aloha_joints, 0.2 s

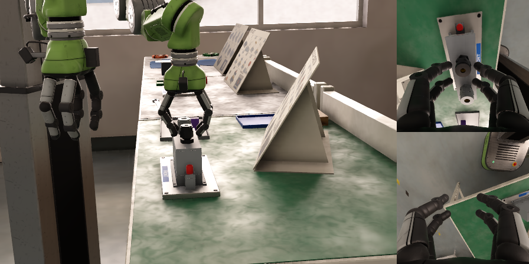R joints 49 -37 96 52 123 144 -23, 316 -471 207, 0 1 -100, -11 99 1, 52, tips 18 -34 147, 18 34 146, -18 34 147, -18 -33 146. L joints -49 -6 72 31 43 -127 112, 378 -131 127, -2 7 -100, -94 -33 0, 40, tips 19 28 146, 18 -28 146, -18 -28 146, -18 28 146. Torso joints 789. Base. Camera 843 -1201 412, -37 90 -24, 93 37 -3
[-0.850, -0.106, 1.263, 0.548, 0.755, -2.210, 1.962, 0.32, 0.019, 0.028, 0.146, 0.018, -0.028, 0.146, -0.018, -0.028, 0.146, -0.018, 0.028, 0.146, 0.860, -0.641, 1.673, 0.901, 2.147, 2.516, -0.398, 0.41, 0.018, -0.034, 0.147, 0.018, 0.034, 0.146, -0.018, 0.034, 0.147, -0.018, -0.033, 0.146, 0.789, 0.000, 0.000, 0.000]

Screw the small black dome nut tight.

[-0.849, -0.105, 1.263, 0.545, 0.770, -2.214, 2.141, 0.32, 0.019, 0.028, 0.146, 0.018, -0.029, 0.146, -0.018, -0.028, 0.146, -0.018, 0.028, 0.147, 0.860, -0.641, 1.669, 0.903, 2.150, 2.513, -0.396, 0.41, 0.018, -0.034, 0.147, 0.018, 0.034, 0.147, -0.018, 0.034, 0.147, -0.018, -0.034, 0.146, 0.790, 0.000, 0.000, 0.000]
